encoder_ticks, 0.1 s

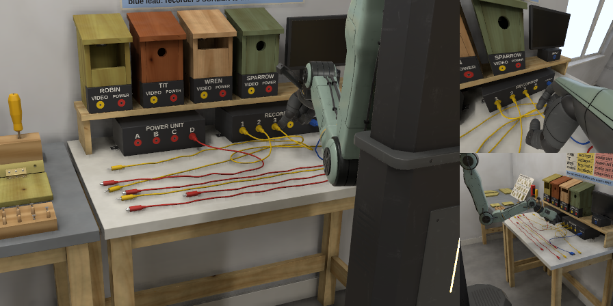R joints 18 5 107 2 -65 43, 651 -133 98, 41 33 -85, 64 -77 1, 12, tips 22 34 128, 23 79 130, 8 52 90, -14 48 80. Torso joints 673. Base. Camera -778 624 630, 86 -35 -36, -38 -93 1
2254,2109,3268,2073,1308,2536,12,22,34,128,23,79,130,8,52,90,-14,48,80,673,0,0,2048

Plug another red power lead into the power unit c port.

2250,2076,3311,2158,1284,2436,13,21,33,129,23,78,130,8,52,89,-14,48,80,673,0,0,2048
